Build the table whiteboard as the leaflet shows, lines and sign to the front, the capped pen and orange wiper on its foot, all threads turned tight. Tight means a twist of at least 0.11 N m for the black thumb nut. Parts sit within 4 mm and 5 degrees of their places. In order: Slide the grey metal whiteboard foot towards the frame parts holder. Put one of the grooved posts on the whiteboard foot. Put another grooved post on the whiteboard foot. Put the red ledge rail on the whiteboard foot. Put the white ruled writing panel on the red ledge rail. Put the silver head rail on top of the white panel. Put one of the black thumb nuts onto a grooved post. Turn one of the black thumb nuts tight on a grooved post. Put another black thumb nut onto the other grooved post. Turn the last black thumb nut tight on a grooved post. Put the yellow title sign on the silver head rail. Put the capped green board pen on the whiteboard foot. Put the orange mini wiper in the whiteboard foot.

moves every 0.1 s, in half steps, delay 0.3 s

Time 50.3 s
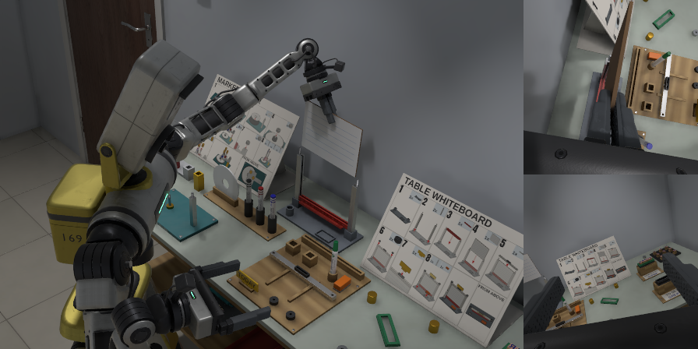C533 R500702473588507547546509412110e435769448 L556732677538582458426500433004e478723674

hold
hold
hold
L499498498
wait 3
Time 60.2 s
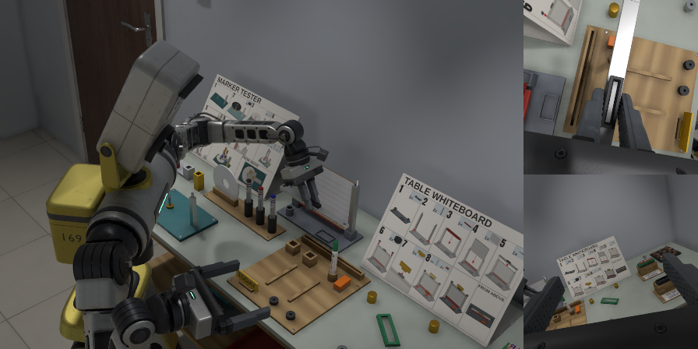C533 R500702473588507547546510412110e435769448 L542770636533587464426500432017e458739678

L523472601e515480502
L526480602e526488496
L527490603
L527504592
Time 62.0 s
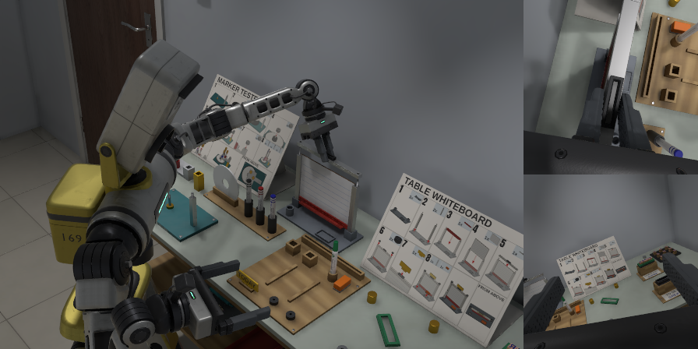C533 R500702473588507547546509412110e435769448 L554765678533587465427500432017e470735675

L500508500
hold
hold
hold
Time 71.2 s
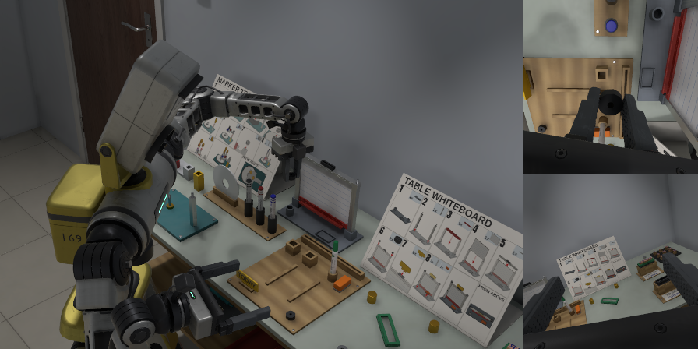C533 R500702473588507547546510412110e435769448 L526763658500600500583500556025e459720682

L522494585503464501500
L521494583502462499500
L517494584500462500500
L513492581500464500500
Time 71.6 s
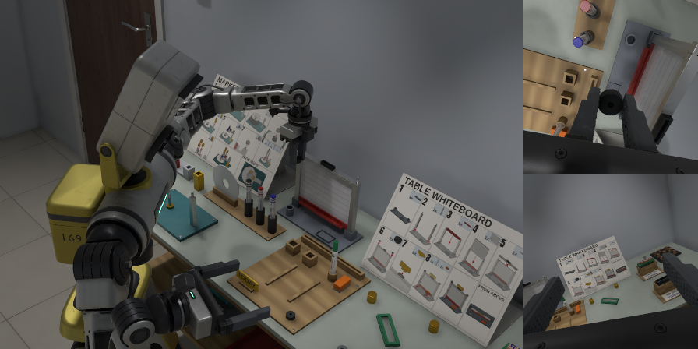C533 R500702473588507547546509412110e435769448 L531762677499600500564500577025e461722681

L508490577502464499500
L501488563503470501500
L497488544503478501500
L496492524502488499500
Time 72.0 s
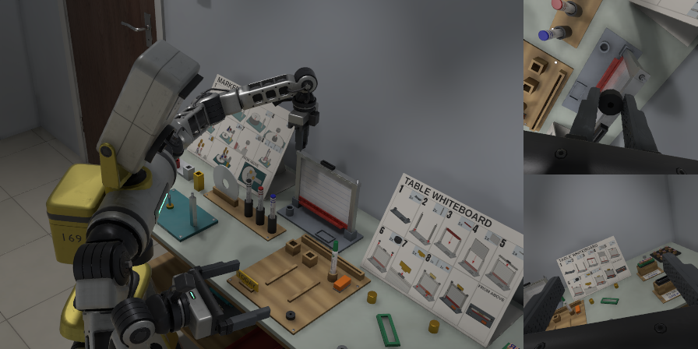C533 R500702473588507547546509412110e435769448 L534760694500600499540501592025e467724679

L498496508500496500500
hold
hold
hold
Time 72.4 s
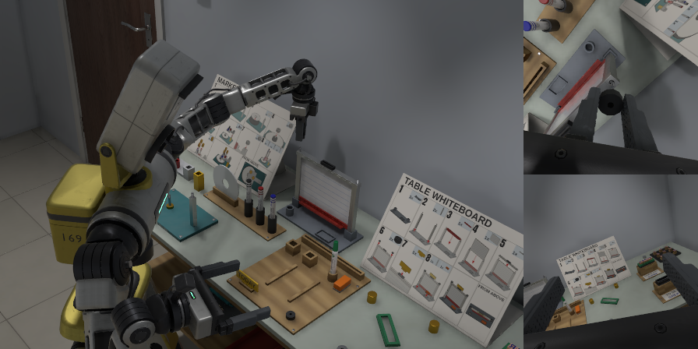C533 R500702473588507547546509412110e435769448 L534758700500600500530500595025e468724678

hold
L500520500502500499500
L501538502
L499536503
L501522502499500498500
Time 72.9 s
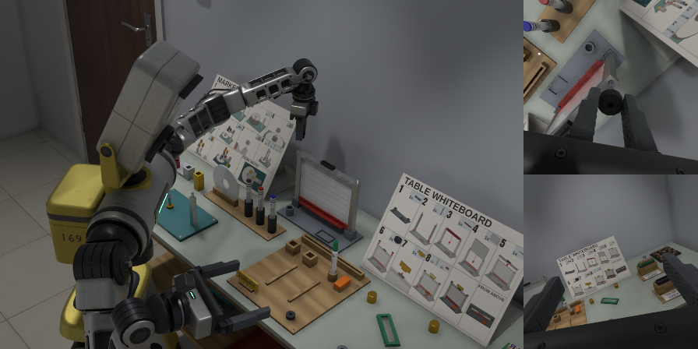C533 R500702473588507547546509412110e435769448 L534758700500600500530500595025e468724678

L500512500
L500506500
L500506500
L500506500
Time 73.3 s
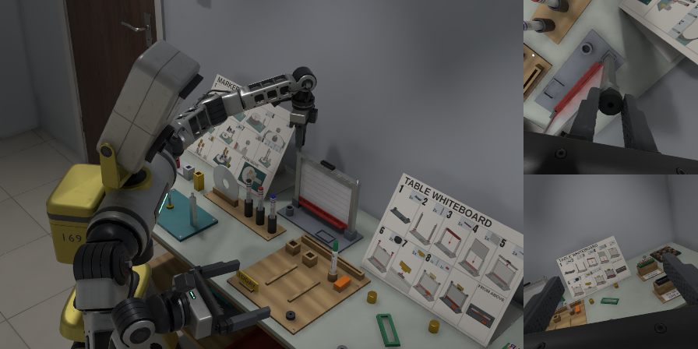C533 R500702473588507547546509412110e435769448 L534765701500600500530500595025e466725679

L500506500
L500506500
L500510500
L500512500
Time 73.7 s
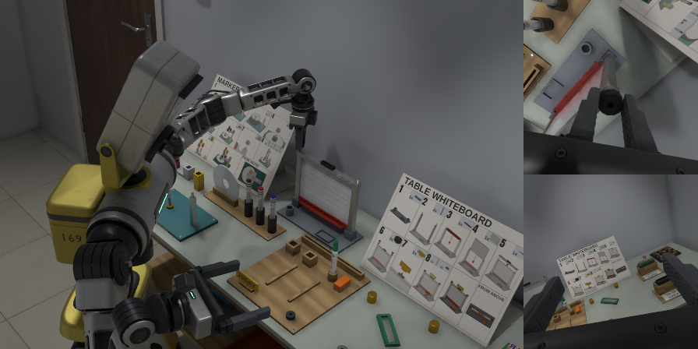C533 R500702473588507547546509412110e435769448 L534766701500600500530500595025e466725679

L500510500
hold
hold
L500500500500544500500
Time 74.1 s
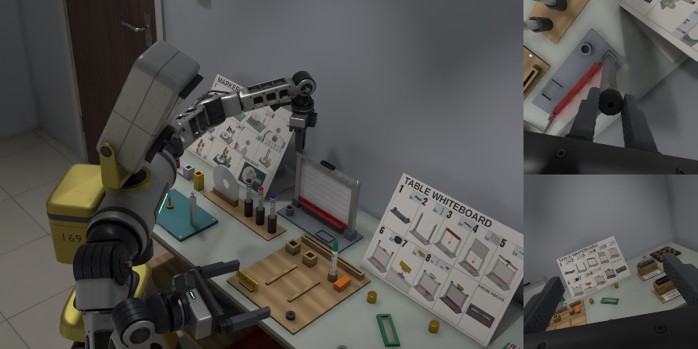C533 R500702473588507547546509412110e435769448 L534768701501600500530500595025e466726679

L500500500500590500500
L500500500500606500500
L500500500500606500500
L500500500500608500500
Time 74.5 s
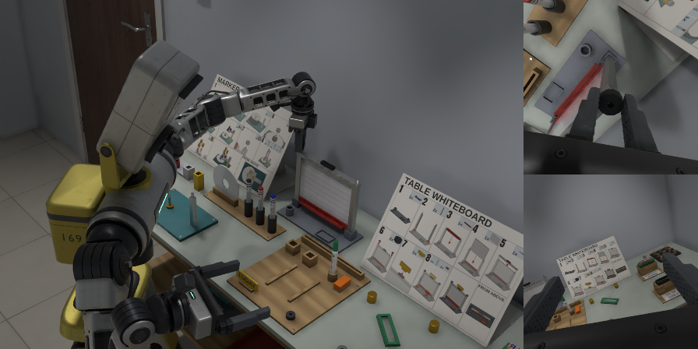C533 R500702473588507547546509412110e435769448 L534769701500600500542500591025e466726679

L500500500500608500500
L500500500500608500500
L500500500500608500500
L500500500500608500500
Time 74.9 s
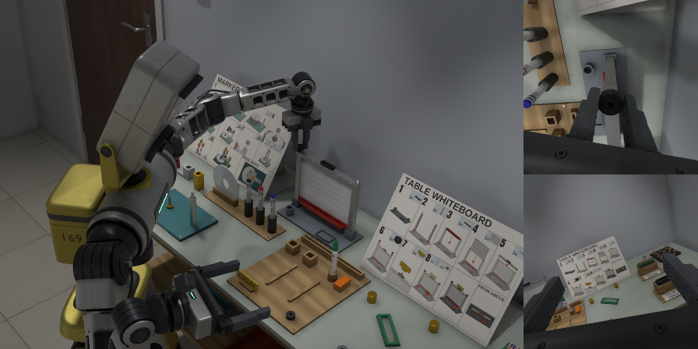C533 R500702473588507547546510412110e435769448 L534769701501600500597499524025e466725679

L499500498500608500500
L497500499500608500500
L498500501501608502500
L500500500501608502500
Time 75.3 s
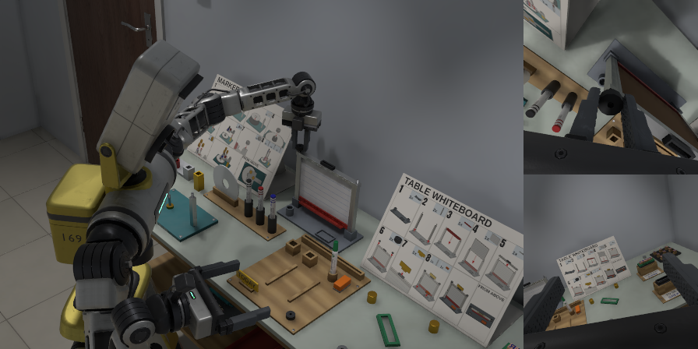C533 R500702473588507547546509412110e435769448 L534769701501600500585499447025e466724679

L500500500501608502500
L498500501500608500500
L498500501500608500500
L500500500500608500500
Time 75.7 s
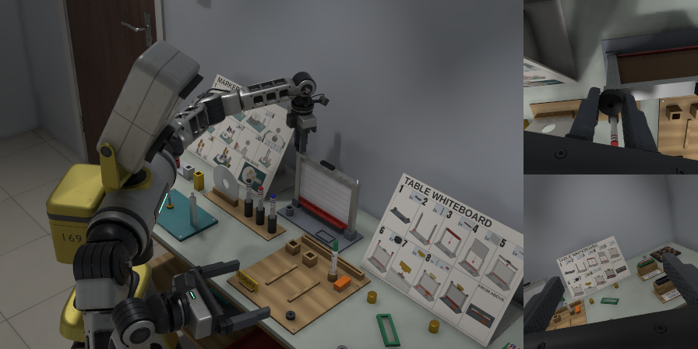C533 R500702473588507547546510412110e435769448 L534769701500600500520500402025e466724679

L500500500501608502500
L500500500501608502500
L498500501500608500500
L498500501498608501500
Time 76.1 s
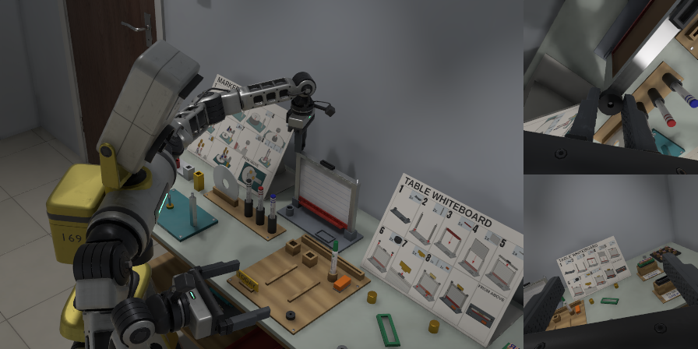C533 R500702473588507547546509412110e435769448 L534769701500600500443500418025e466724679

L500500500500608500500
L499500498501610502500
L500500500499610503500
L500500500499608503500
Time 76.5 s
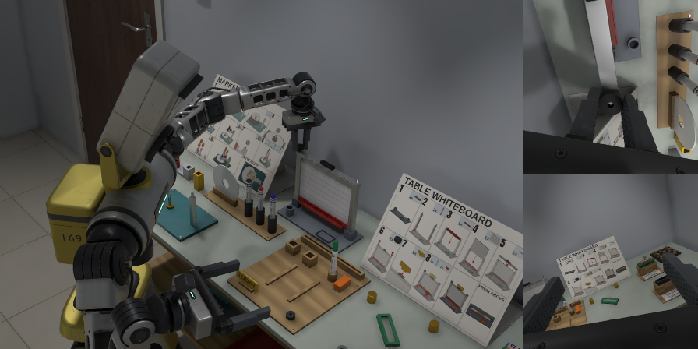C533 R500702473588507547546509412110e435769448 L534769701500600500401500484025e466723680

L500500500498600501500
L497500499500564500500
hold
hold
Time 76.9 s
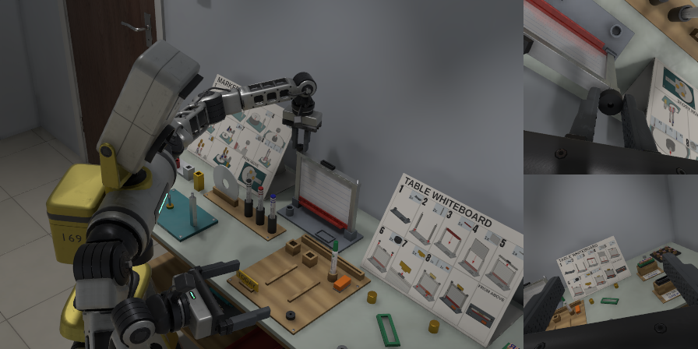C533 R500702473588507547546509412110e435769448 L534769701500600500420499560025e466723679

hold
L500500500500500500510
L500500500500500500508
hold
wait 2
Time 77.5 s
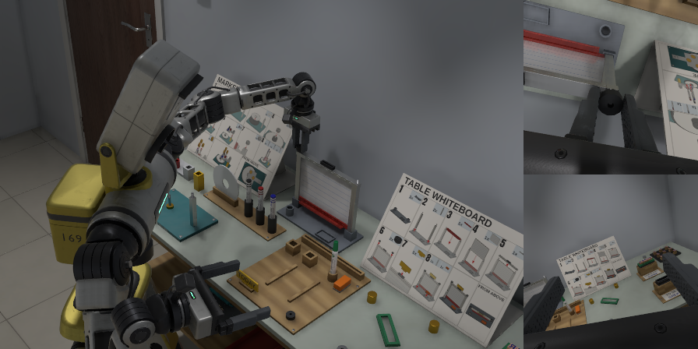C533 R500702473588507547546509412110e435769448 L534769701500600500432500574025e465723680

hold
L500500500500476500500
L500500500500434500500
L500500500500404500500
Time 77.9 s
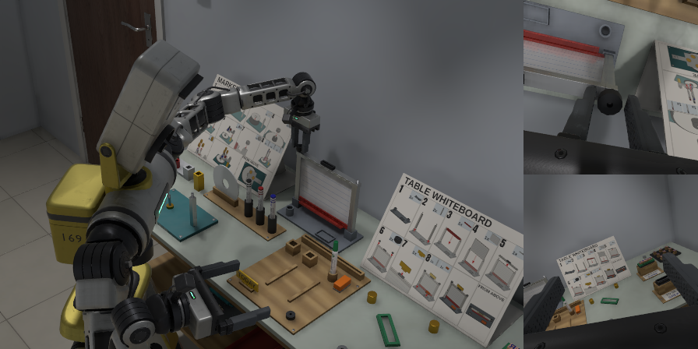C533 R500702473588507547546509412110e435769448 L534769701500600500432500574033e465723680

L500500500500394500500
L500500500500392500500
L500500500500392500500
L500500500500392500500
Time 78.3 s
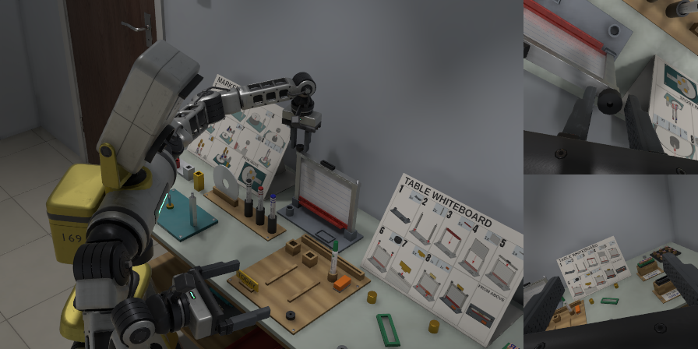C533 R500702473588507547546509412110e435769448 L534769701500600500405500531033e465723680

L500500500500392500500
L500500500500392500500
L500500500500392500500
L500500500500392500500
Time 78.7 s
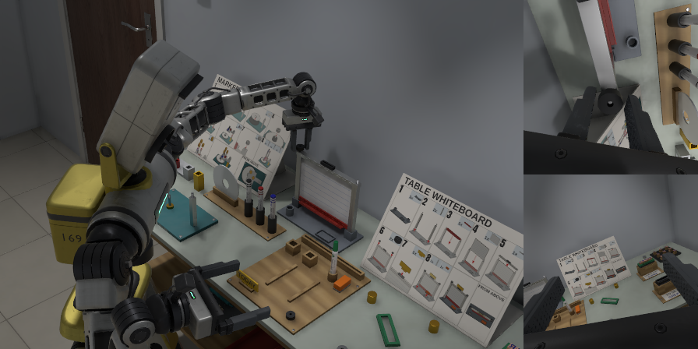C533 R500702473588507547546509412110e435769448 L534769701499600500412500452033e466723679

L500500500500392500500
L500500500500392500500
L500500500500392500500
L500500500500392500500
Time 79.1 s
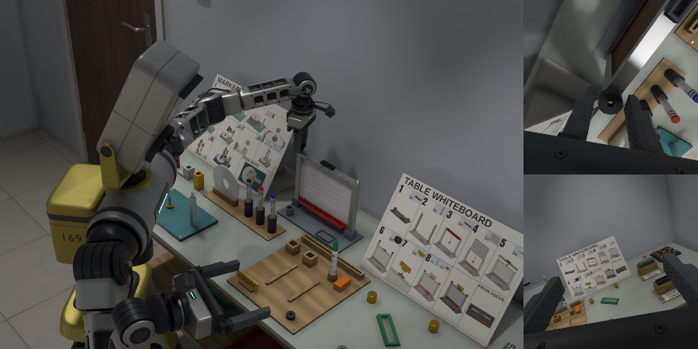C533 R500702473588507547546509412110e435769448 L534769701500600500473499404033e466724679

L500500500500392500500
L500500500500392500500
L500500500500392500500
L500500500500392500500
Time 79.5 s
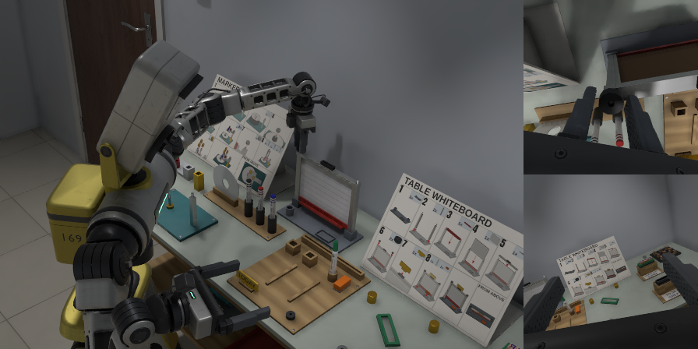C533 R500702473588507547546509412110e435769448 L534769701500600499551499414033e466724679

L500500500500392500500
L500500500500392500500
L500500500500392500500
L500500500500392500500
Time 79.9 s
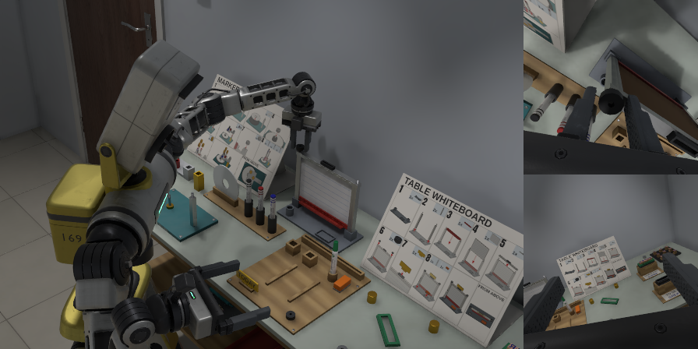C533 R500702473588507547546509412110e435769448 L534769701500600499597499477033e465724679

L500500500500392500500
L500500500500392500500
L500500500500392500500
L500500500500416500500
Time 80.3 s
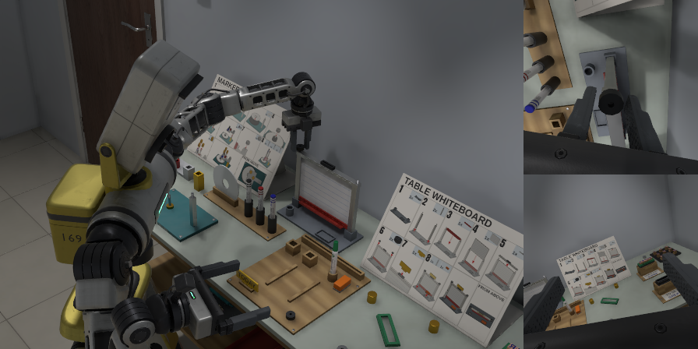C533 R500702473588507547546509412110e435769448 L534769701501600500584499554033e465725680

L500500500498458501500
hold
L500500500500500500500
hold
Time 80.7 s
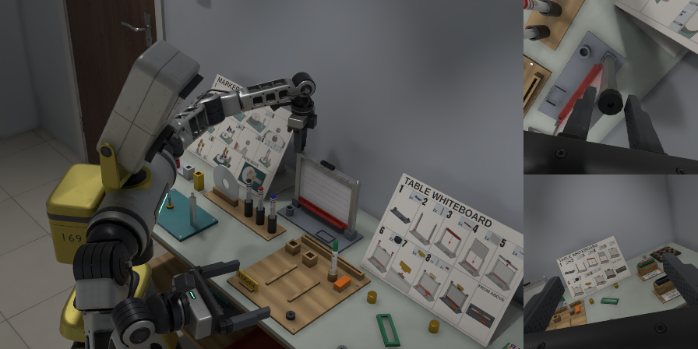C533 R500702473588507547546509412110e435769448 L534769701501600501532499595033e466725679

hold
L500500500500500500489
hold
hold
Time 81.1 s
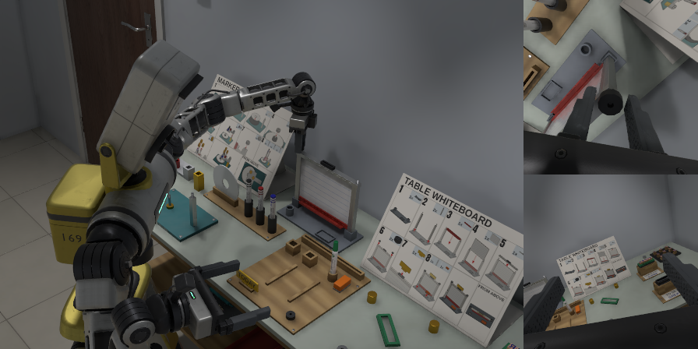C533 R500702473588507547546509412110e435769448 L534769701500600500530500595033e466725679

hold
L500500500500524500495
L500500500500566500500
L500500500500598500500
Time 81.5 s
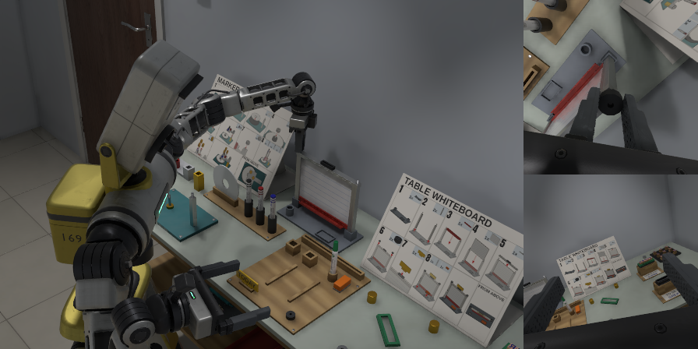C533 R500702473588507547546509412110e435769448 L534769701500600500530500595025e466725679

L500500500500608500500
L500500500500608500500
L500500500500608500500
L499500498500608500500
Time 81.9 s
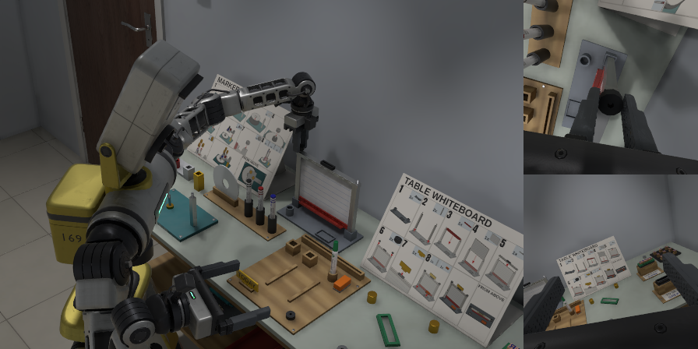C533 R500702473588507547546509412110e435769448 L534769701501600500580499560025e465725679

L499500498500608500500
L500500500500608500500
L500500500501608502500
L500500500501608502500
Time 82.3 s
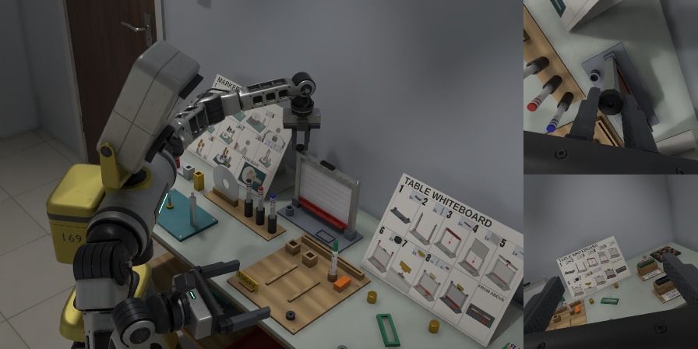C533 R500702473588507547546509412110e435769448 L534769701501600500599499483025e465724680

L498500501500608500500
L498498501500608500500
L498498501501608502500
L500498500501608502500
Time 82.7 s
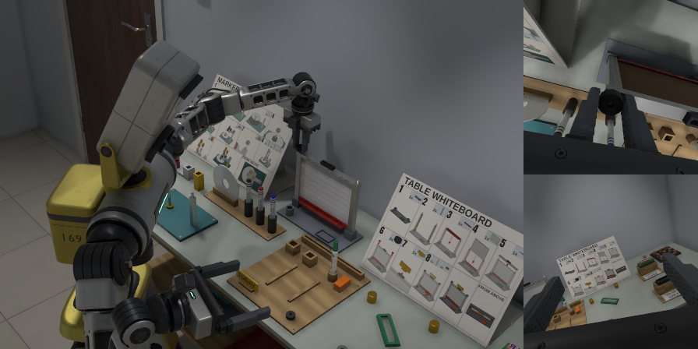C533 R500702473588507547546510412110e435769448 L534769701501600499556499417025e465724680

L500498500500608500500
L498500501500608500500
L498500501500608500500
L499498498500608500500
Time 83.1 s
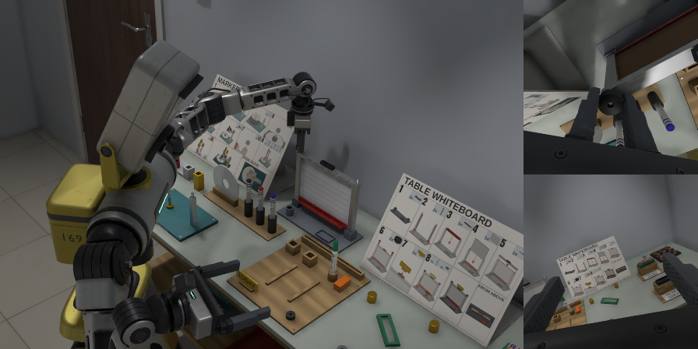C533 R500702473588507547546510412110e435769448 L534769701500600499480499402025e466724679

L500498500500608500500
L500498500500608500500
L500498500500608500500
L499498498501608502500
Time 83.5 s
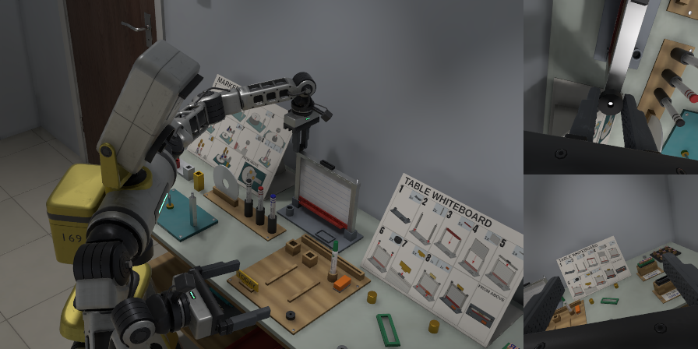C533 R500702473588507547546509412110e435769448 L534769701500600500415500447025e466723680

L499500498501608502500
L498500501500608500500
L498500501500608500500
L500500500501584502500
